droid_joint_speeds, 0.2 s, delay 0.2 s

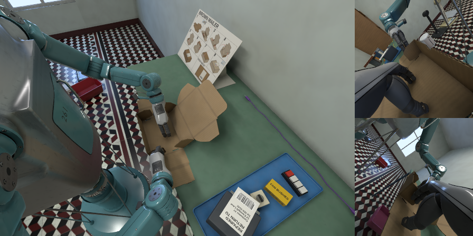R joints -10 37 -12 115 82 -52 -81, 329 -157 839, 30 31 -90, 11 93 35, 50, tips 15 14 124, 22 80 126, 4 79 125. L joints 37 19 -54 89 61 -66 -52, 404 5 817, 9 -2 -100, 11 99 -1, 67, tips 16 -5 124, 21 -86 125, 4 -87 125. Torso joints 354. Base. Camera 279 -422 1467, 26 55 -79, 89 -45 -2

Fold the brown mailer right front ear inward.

[0.00, -0.01, -0.01, -0.02, 0.00, 0.01, -0.02, 0.47, 0.000, 0.000, 0.000, 0.000, 0.000, 0.000, 0.000, 0.000, 0.000, 0.00, 0.00, 0.00, 0.00, 0.00, 0.00, 0.00, 0.32, 0.000, 0.000, 0.000, 0.000, 0.000, 0.000, 0.000, 0.000, 0.000, 0.000, 0.000, 0.000, 0.00]
